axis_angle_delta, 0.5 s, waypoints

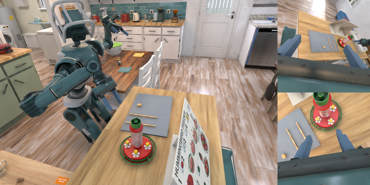R 350 -430 244, 45 -24 -86, -47 -88 0, 62. L 293 244 439, 71 -59 -38, -49 -80 34, 110. Base. Camera 542 -1076 718, -9 84 -53, 100 8 -4

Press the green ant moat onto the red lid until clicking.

done
